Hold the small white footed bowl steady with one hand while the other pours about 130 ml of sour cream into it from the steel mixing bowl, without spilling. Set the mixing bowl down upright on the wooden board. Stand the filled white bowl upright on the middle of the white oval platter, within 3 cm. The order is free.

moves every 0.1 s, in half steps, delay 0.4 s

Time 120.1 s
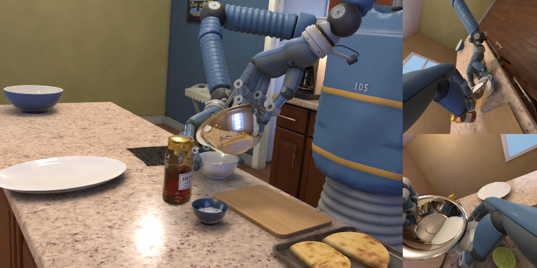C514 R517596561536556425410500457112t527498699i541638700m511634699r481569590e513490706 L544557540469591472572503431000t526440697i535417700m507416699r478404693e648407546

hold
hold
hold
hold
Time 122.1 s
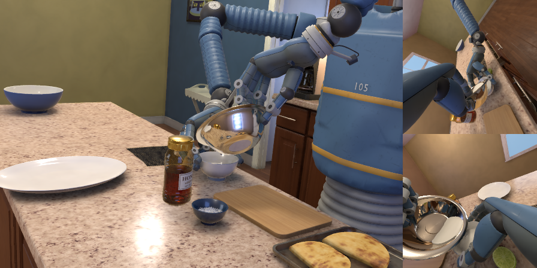C514 R517596561536556425410500457112t526498698i542638700m511634699r481569590e513490706 L544557540469591472572503431000t526440697i535417700m507416699r478404693e648407545

hold
hold
hold
hold
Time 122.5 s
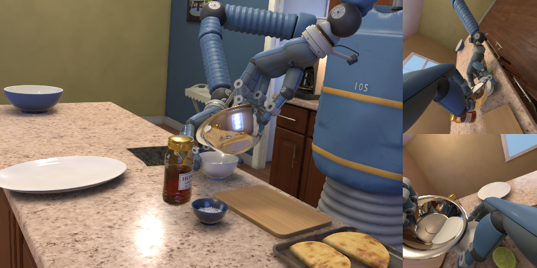C514 R517596561536556425410500457112t526498698i542638700m511634699r481569590e513490706 L544557540469591472572503431000t526440697i535417700m507416699r478404693e648407545

hold
hold
hold
hold
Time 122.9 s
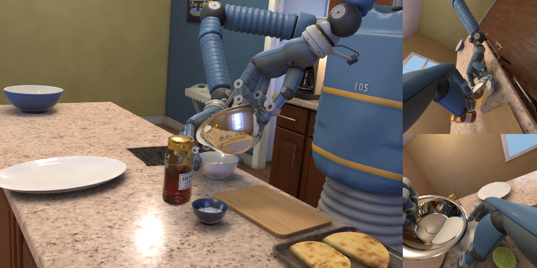C514 R517596561536556425410500457112t526498698i542638700m511634699r481569590e513490706 L544557540469591472572503431000t526440697i535417700m507416699r478404693e648407545

hold
hold
Rt501510501i499496500
hold
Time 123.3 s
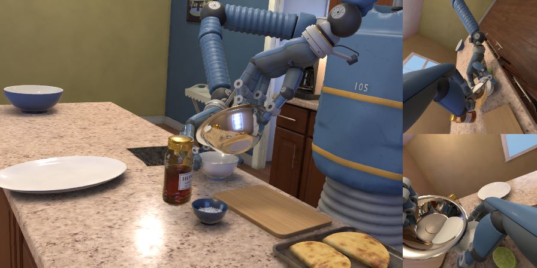C514 R517596561536556425410500457112t526498698i542638700m511634699r481569590e513490706 L544557540469591472572503431000t526440697i535417700m507416699r478404693e648407545

hold
hold
hold
hold
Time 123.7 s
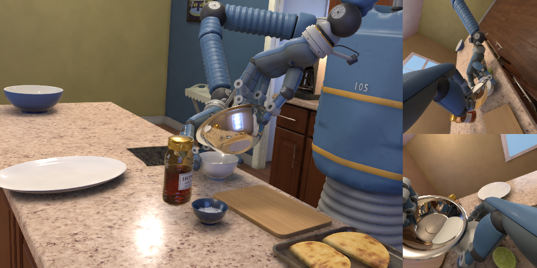C514 R517596561536556425410500457112t526498698i542638700m511634699r481569590e513490706 L544557540469591472572503431000t526440697i535417700m507416699r478404693e648407545

hold
hold
hold
hold
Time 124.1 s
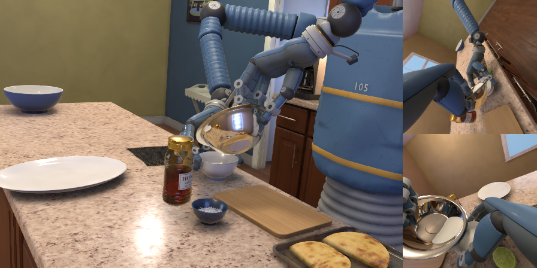C514 R517596561536556425410500457112t526498698i542638700m511634699r481569590e513490706 L544557540469591472572503431000t526440697i535417700m507416699r478404693e648407545

hold
hold
hold
hold
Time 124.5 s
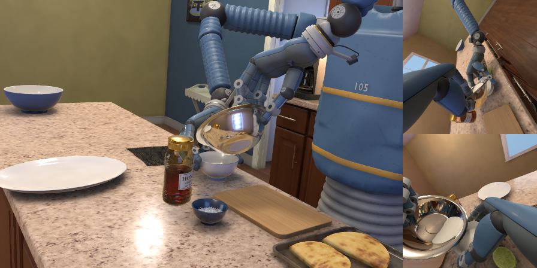C514 R517596561536556425410500457112t526498698i542638700m511634699r481569590e513490706 L544557540469591472572503431000t526440697i535417700m507416699r478404693e648407545

hold
hold
hold
hold
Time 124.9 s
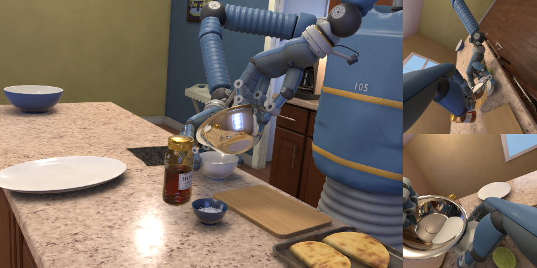C514 R517596561536556425410500457112t526498698i542638700m511634699r481569590e513490706 L544557540469591472572503431000t526440697i535417700m507416699r478404693e648407545

hold
hold
hold
hold
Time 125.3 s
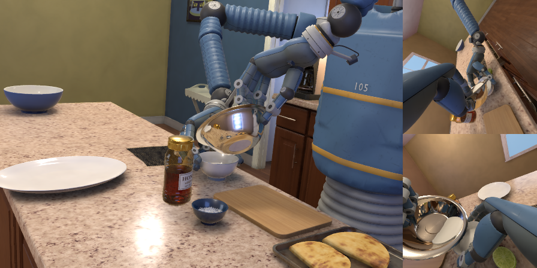C514 R517596561536556425410500457112t526498698i542638700m511634699r481569590e513490706 L544557540469591472572503431000t526440697i535417700m507416699r478404693e648407545

hold
hold
hold
hold
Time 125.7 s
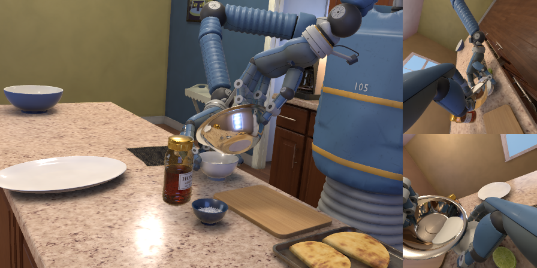C514 R517596561536556425410500457112t526498698i542638700m511634699r481569590e513490706 L544557540469591472572503431000t526440697i535417700m507416699r478404693e648407545

hold
hold
hold
hold
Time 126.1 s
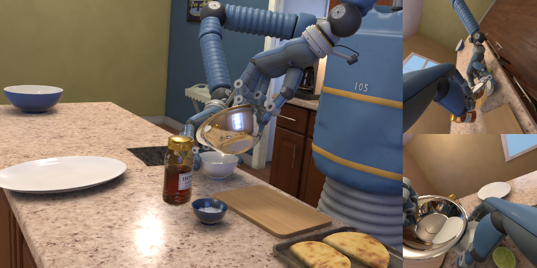C514 R517596561536556425410500457112t526498698i542638700m511634699r481569590e513490706 L544557540469591472572503431000t526440697i535417700m507416699r478404693e648407545

hold
hold
hold
hold
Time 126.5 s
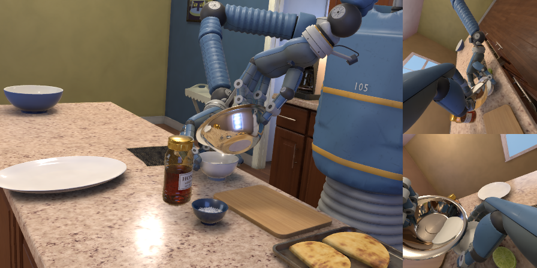C514 R517596561536556425410500457112t526498698i542638700m511634699r481569590e513490706 L544557540469591472572503431000t526440697i535417700m507416699r478404693e648407545

L503494504498500500500
L501492506496500499500
L499490508493500497500
L499490508493500497500
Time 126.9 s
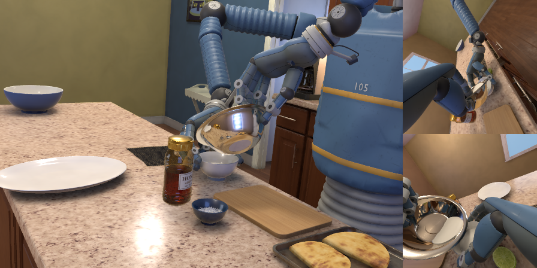C514 R517596561536556425410500457112t526498698i542638700m511634699r481569590e513490706 L544557540469591472572503431000t526440697i535417700m507416699r478404693e648407545

L499490508493500497500
L499490508493500497500
L499490508493500497500t500476492m500506497
L499490508494500499500
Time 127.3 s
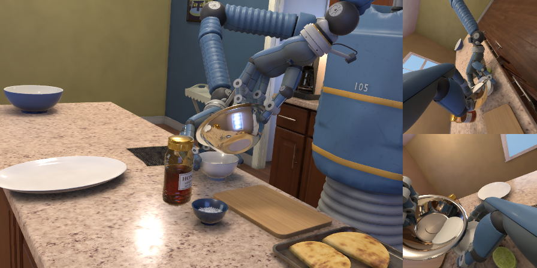C514 R517596561536556425410500457112t526498698i542638700m511634699r481569590e513490706 L544556541470590470572501431000t526440697i535417700m507416699r478404693e648406547

hold
hold
hold
hold
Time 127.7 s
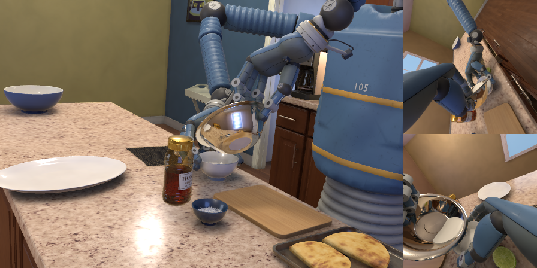C514 R517596561536556425410500457112t526498698i542638700m511634699r481569590e513490706 L543555542473590466572496431000t526440697i535417699m507416699r478404693e648406550

hold
hold
L504498499500500500500
hold
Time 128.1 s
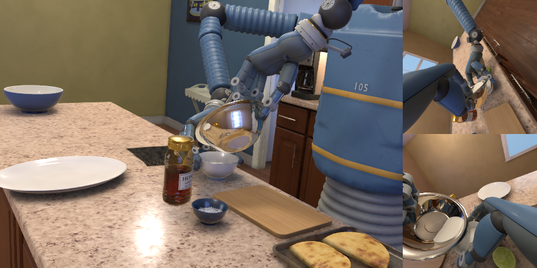C514 R517596561536556425410500457112t526498698i542638700m511634699r481569590e513490706 L543555542473589464572495431000t526440697i535417699m507416699r478404693e648405552

hold
hold
hold
hold
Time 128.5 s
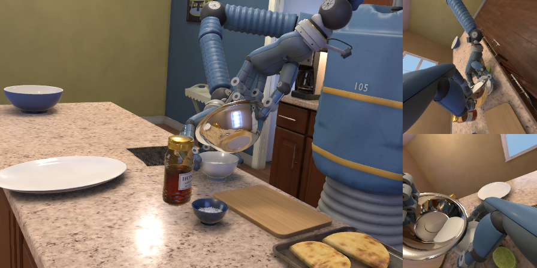C514 R517596561536556425410500457112t526498698i542638700m511634699r481569590e513490706 L543555542473589464572495431000t526440697i535417699m507416699r478404693e648405552

hold
hold
hold
hold
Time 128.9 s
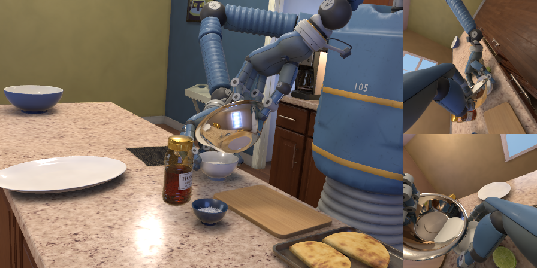C514 R517596561536556425410500457112t526498698i542638700m511634699r481569590e513490706 L543555542473590464572494431000t526440697i535417699m507416699r478404693e648405551

hold
hold
hold
hold
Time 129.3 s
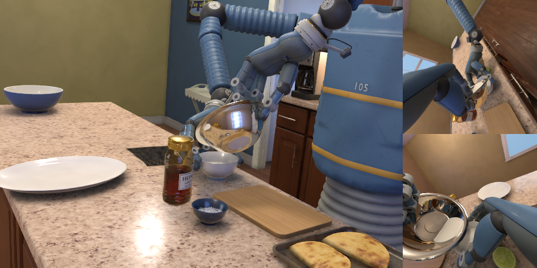C514 R517596561536556425410500457112t526498698i542638700m511634699r481569590e513490706 L543555542473589464572494431000t526440697i535417699m507416699r478404693e648405551

hold
hold
hold
hold
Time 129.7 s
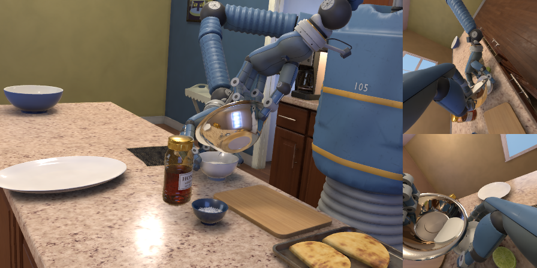C514 R517596561536556425410500457112t526498698i542638700m511634699r481569590e513490706 L543555542473589464572494431000t526440697i535417699m507416699r478404693e648405551

hold
L507500495505500503500
L510504490509500506500e483512473
L515512481518500511500e483518450
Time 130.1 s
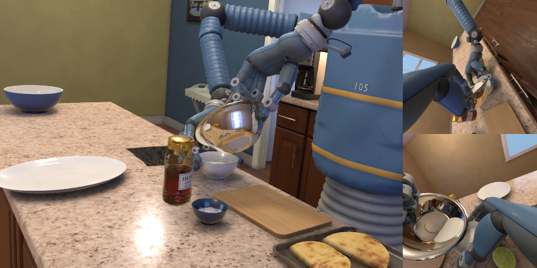C514 R517596561536556425410500457112t526498698i542638700m511634699r481569590e513490706 L543555542473589464572494431000t526440697i535417699m507416699r478404693e648405551

L519518472525500514500e485526426
L520524466531500517500e490540388
L524528461536500520500e498554360
L524532463538498522500e503568343
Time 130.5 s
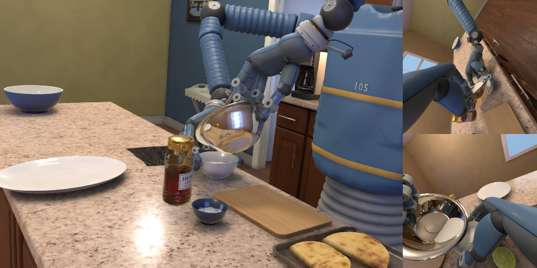C514 R517596561536556425410500457112t526498698i542638700m511634699r481569590e513490706 L543556541472590467572497431000t526440697i535417699m507416699r478404693e648406550

L524534465541498523500e506582337
L521536468541498523500e508594338
L519538470541500523500
L516540475543500523500
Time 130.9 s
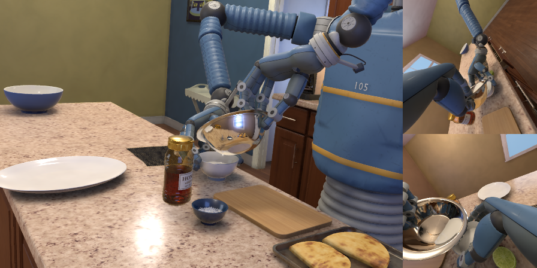C514 R517596561535556425410500457112t526498698i542638700m511634699r481569590e513490705 L546560537463591483571516432000t526440697i535417699m507416699r478404693e647409536

L515542479543500523500
L513542483541500523500
L510542488538500522500
L509538492534500520500
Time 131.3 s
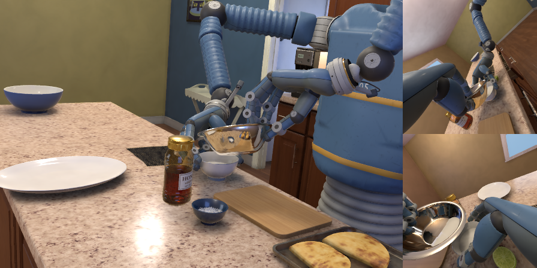C514 R517596561535556425410500457112t526498698i542638700m511634699r481569590e513490706 L548566533451587504568540439000t526440697i535417699m507416699r478404693e650422511

L507532495529498517500
L506522497522498512500
L504514499516498509500
hold
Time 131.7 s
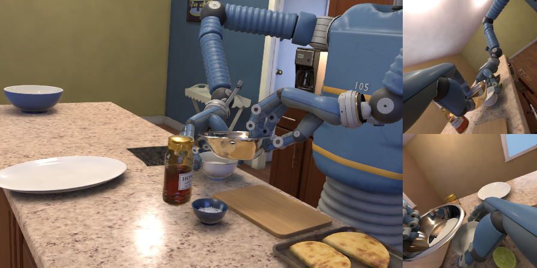C514 R517596560535556425410500457112t526498698i542638700m511634699r481569590e513490706 L549573531441578523561561450000t526441697i535417699m507416699r478404693e651442490

L500500502505500503500
hold
L502498502
hold
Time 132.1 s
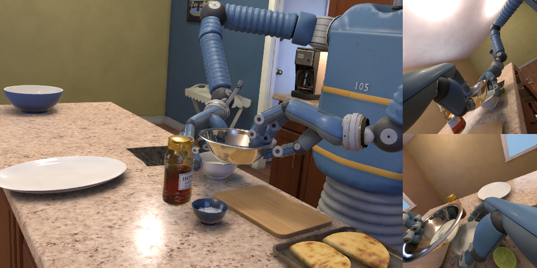C514 R517596560535556425410500457112t526498698i542638700m511634699r481569590e513490706 L549577531436570532557571459000t526441697i535417699m507416699r478404693e651456481

hold
hold
L502494502
L500494502
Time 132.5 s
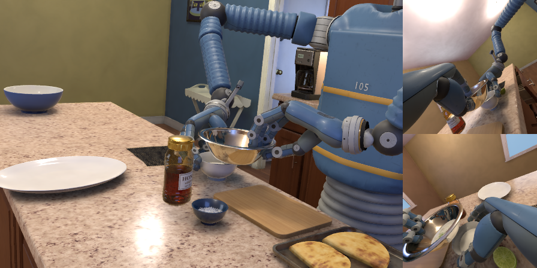C514 R517596560535556425410500457112t526498698i542638700m511634699r481569590e513490706 L549577531436569533557572460000t526441697i535417699m507416699r478404693e651458481

hold
hold
L500496502
Rt499510501
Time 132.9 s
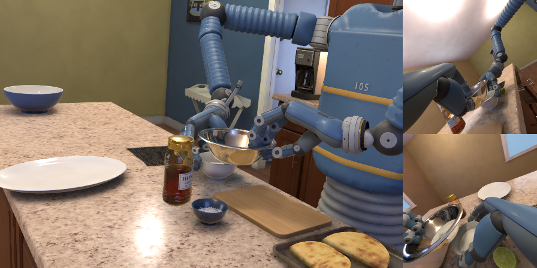C514 R517596560535556425410500457112t526498698i542638700m511634699r481569590e513490706 L549577531436569533557572460000t526441697i535417699m507416699r478404693e651458481

hold
hold
L510492488
L519488472
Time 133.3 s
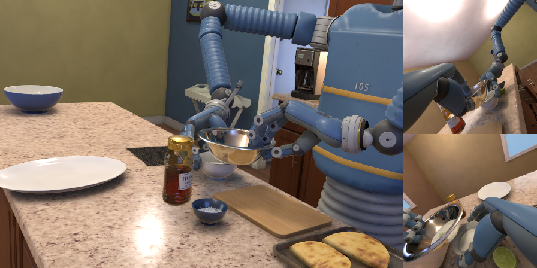C514 R517596560535556425410500457112t526498698i542638700m511634699r481569590e513490706 L548577531436569533557572460000t526441697i535417699m507416699r478404693e651458481

L532486450500498500500
L543490432502498498500
L554500415501496494500
L560508404502494489500
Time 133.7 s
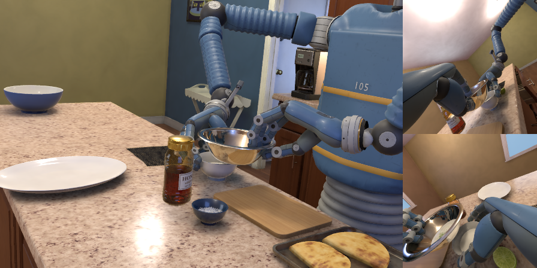C514 R517596560536556425410500457112t525498698i542638700m511634699r481569590e513490706 L549577531436569533557572460000t526441697i535417699m507416699r478404693e651458481

Rt501510501 L565516397502492487500e540500483
L565520397502490487500e536504484
L562526404502492487500e529512483
R500494500 L554534415500492490500t499475491i501519492
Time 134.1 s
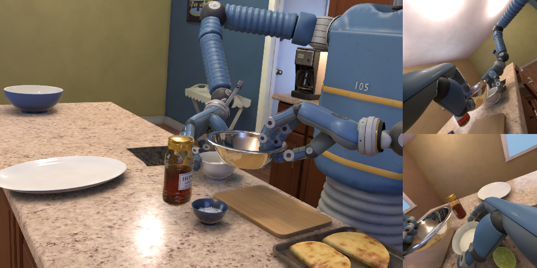C514 R517596560536556425410500457112t525498698i542638700m511634699r481569590e513490706 L556576520437571532559570461000t526441697i535417699m507416699r478404693e657455479

R494482499 L540542438501494492500
R483466497 L524550465
R473446495 L512552486i498517493
R464434494 L504546497
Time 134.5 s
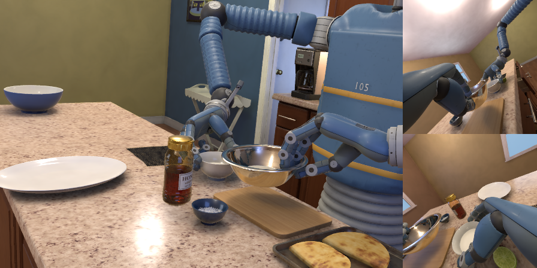C514 R517596560535556425410500457112t525498698i542638700m511634699r481569590e513490706 L566581503441575530566567464000t526441697i536417699m507416699r478404693e664455476

R467436496 L502536502
R473446497 L503524504
R486464498 L503512504
Rt502510501
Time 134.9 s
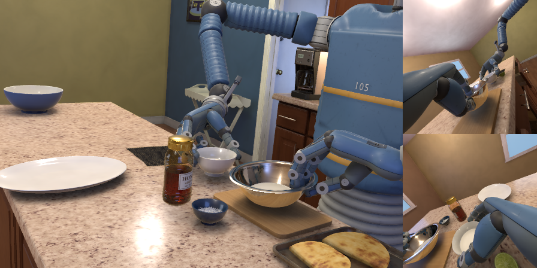C514 R514592559535556425410500457112t525499698i542638700m511634699r481569590e514488706 L570589496443576530568565466000t527441697i538416700m507416699r478404693e665460474

hold
L500498502
hold
hold
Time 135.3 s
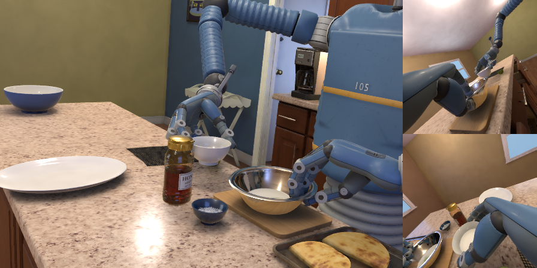C514 R510584558536556425410500457112t525499698i542638700m511634699r481569590e515481708 L570594496442576529568565466000t527441697i538417700m507416699r478404693e663464472

R486496500500504500500 L500498502500500498500t499487496i499509497m500503499r500501500
R469494495500508500500 Lt500501500i500501500m500501500r500501500
R441494488500514500500 Lt500501500i500498500m500498500r500498500
R422494481500520500500 Lt500502500i500497500m500497500r500497500
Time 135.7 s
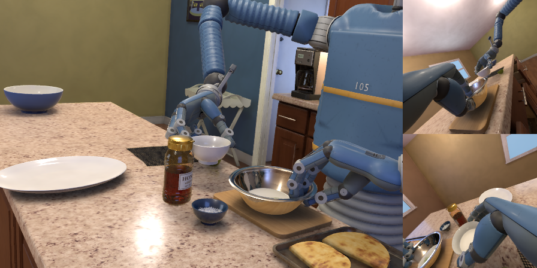C514 R509584558535556425410500457112t526499698i542638700m511634699r481569590e515481708 L570594496442576529568565466000t527441697i538417700m507416699r478404693e663465472

R402494477500526500500 L502498502t500503499i500495500m500496499r500496500
R392494474500530502500 Lt500507500i500488500m500489500r500493500
R386494473500530502500 Lt500516500i500481500m500485500r500482500
R386494473500530502500 Lt499520501i499483500m501485500r500479500
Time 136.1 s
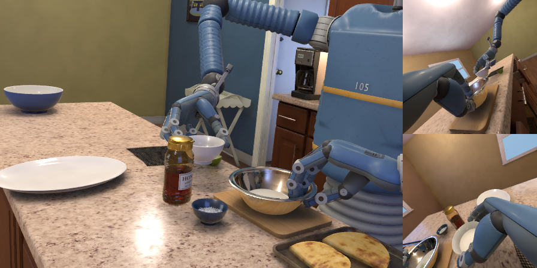C514 R503584557532556423408500462112t526499698i542638700m511634699r481569590e515481706 L570594496443577529569564465003t527443698i538415700m507414700r478402693e663464473

R384494474500532502500 Lt499513500i499485500m500484500r500487500
R384494474500534502500 Lt500504500r500498500
R383492472500534502500 Lr500504500
R383492470500534502500 Lm500498500r500506500
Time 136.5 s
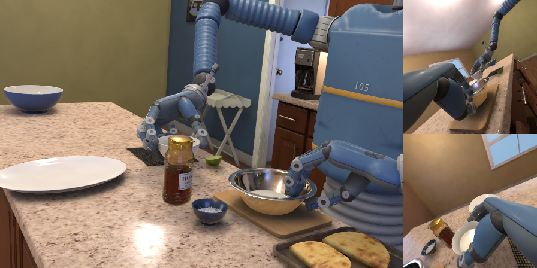C514 R485584552521556419403501476112t526499698i542638700m511634699r481569590e514479698 L570594496443577529569564466028t527454698i538399700m507401699r478388693e663464472

R383492470502532502500 Lr500505500
R383492472502532502500
R383492472502534502500
R383490472501534504500
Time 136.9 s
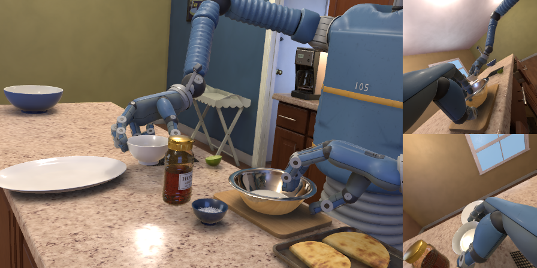C514 R465584547507555417400501492112t526499698i542638700m511634699r481569590e515478687 L570594496443577529569564466048t527462698i537388700m507388699r478383693e663464472

R383492472501534504500
R383492472501534504500
R386496473503534504500
R394500474501532504500
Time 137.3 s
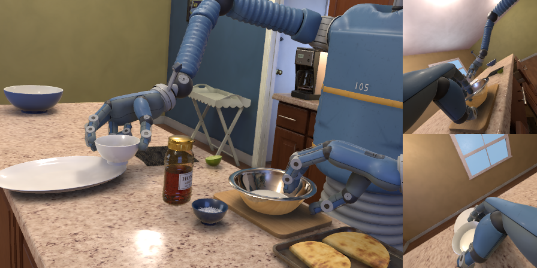C514 R445584542493556417400502509112t526499698i542638700m511634699r481569590e516478674 L570594496443577529569564466048t527462698i537388700m507388699r478387693e663464472

R419516480501526504500
R449532487501518504500
R477544498
R492546503
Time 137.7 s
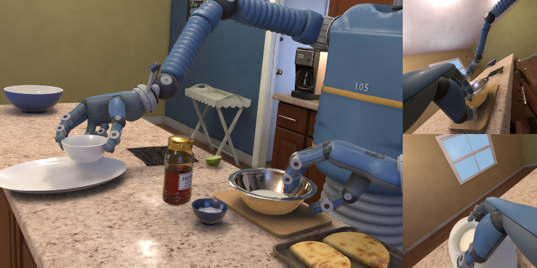C514 R424584537480556420403501526112t526499698i542638700m511634699r481569590e520482657 L570594496443577529569564466048t527462698i537388700m507388699r478387693e663464472

R499538506
R503528508
R501514506
R503506508500502500500
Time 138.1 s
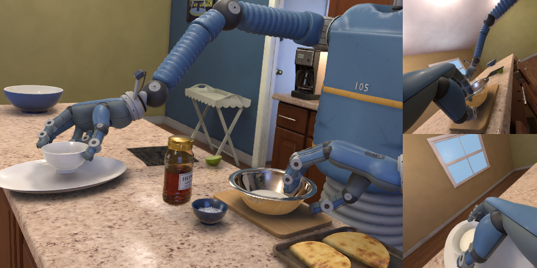C514 R415590534473556422406501534112t526499698i542638700m511634699r481569590e523490645 L570594496443577529569564466048t527462698i537388700m507388699r478387693e663464473

hold
hold
hold
R501496506
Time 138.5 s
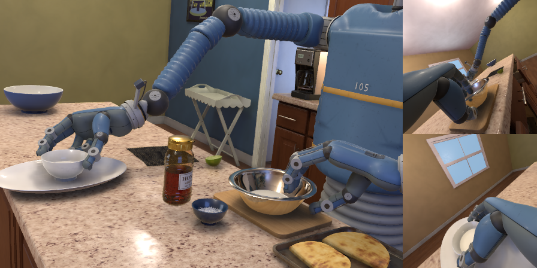C514 R415595534471556422406500535112t526499698i542638700m511634699r481569590e524496644 L570594496443577529569564466048t527462698i537388700m507388699r478387693e663464472

hold
L501496504
hold
hold
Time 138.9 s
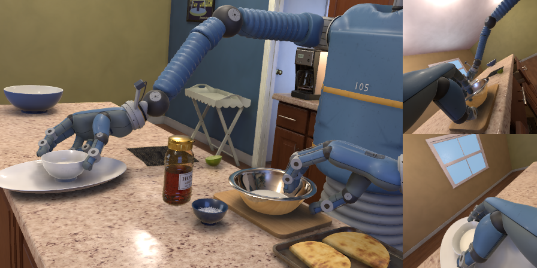C514 R415595534471556422406500535112t526499698i542638700m511634699r481569590e524496643 L570594496443577529569564466048t527462698i537388700m507388699r478387693e663464472

Rt500505501i500498500m500497500 L508482501
Rt501500500i500499500m500499500 L515470495
Rt500499500i500502500m500502500 L525454492
Rt500498500i500503500m500503500 L530444489
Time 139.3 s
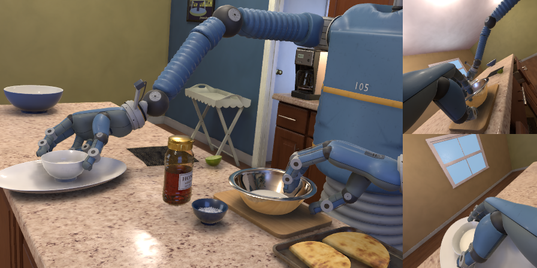C514 R415595534471556422406500535112t526499698i542638700m511634699r481569590e524496643 L570594496443577529569564466048t527462698i537388700m507388699r478387693e663464473

Rt500497500i500504500m500504500 L534436488
Rt501493500i500512500m500512500r500498504 L538432483e532454511
Rt501487498i500517500m500524500r500497509 L543426480e539450511
Ri500517501m500526500r500496510 L549420477
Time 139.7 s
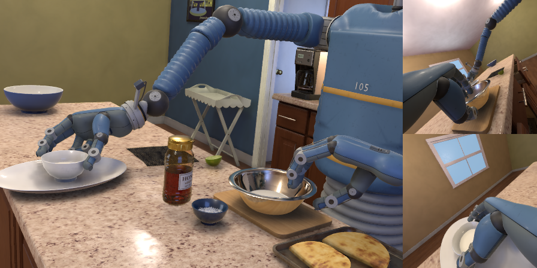C514 R415595534471556422406500535115t526497698i542639700m511636699r481569590e524496643 L572590495442577529569564466049t527462698i537388700m507388699r478387693e665461473

Rt500494499r500499509 L553418476
R501496508i500504500r500499507 L551424479
R505486515t500501501i500504499r500500505 L542438484
R508474523 L530454489
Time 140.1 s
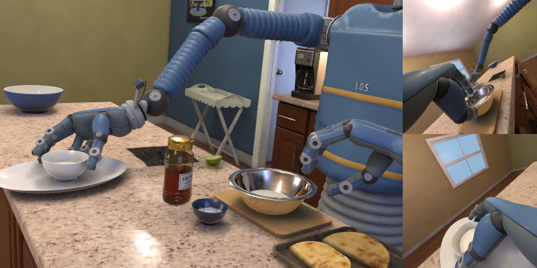C514 R415595534471556422406500535144t527486697i542656700m511655700r481566597e524496643 L579579492443577528569564466049t527462698i537388700m507388699r478387693e672452475

R512458532 L517474495
R515450538r500500501
R516442544
R517436548 L501496504
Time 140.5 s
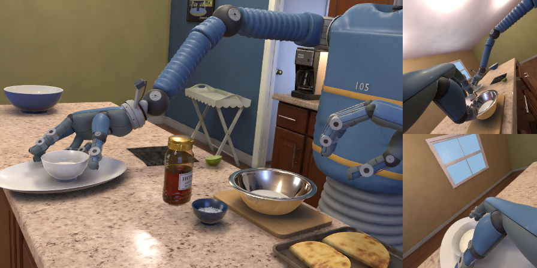C514 R415594535471556422406500535154t527482696i542664700m511666700r481565605e524496644 L586568488442577528569564466049t527462698i537388700m507388699r478387693e680442478

R520424553
R520416557
R521414559
R518420556
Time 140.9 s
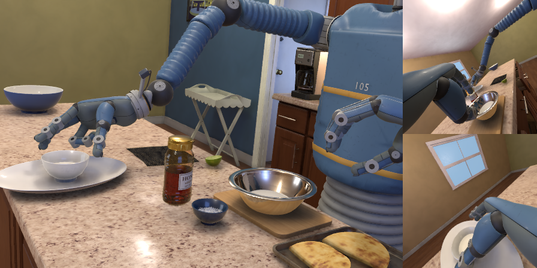C514 R417586540470556422407499536154t527483697i542664700m511666700r481565606e522487649 L588566487443577529569564466049t527462698i537388700m507388699r478387693e682439480

R516438544
R512454532
R507474519
hold
